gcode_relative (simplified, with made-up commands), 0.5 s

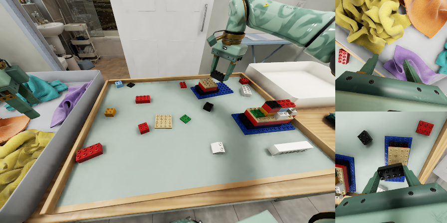R 605 -351 113, -1 1 -100, 95 30 -1, 62. L 559 316 116, 0 0 -100, 91 41 0, 69. Base. Head -14 46. Camera 220 -20 351, 67 -17 -72, -25 -97 0

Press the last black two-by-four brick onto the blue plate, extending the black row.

T1 G91 G1 X18.4 Y-31.3 Z-43.7 A-0.1 B-0.1 C-14.6 S52.7
